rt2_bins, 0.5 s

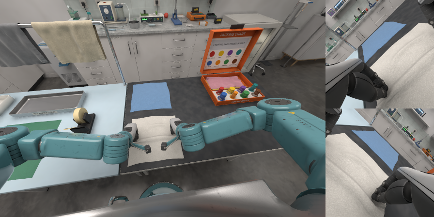R 384 -98 16, 1 1 -100, 100 1 1, 0, tips 12 54 122, 22 51 126, 4 58 126. L 384 91 15, 2 0 -100, -100 -1 -2, 0, tips 13 -43 124, 22 -51 126, 4 -54 125. Base. Head -8 52. Camera 155 -10 522, 61 -9 -79, -14 -99 0

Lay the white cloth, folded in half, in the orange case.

0 125 128 136 127 130 128 180 128 109 129 129 146 129 128 141 128 126 129 137 128 130 128 134 128 153 127 128 105 129 128 110 127 128 128 128 128 128
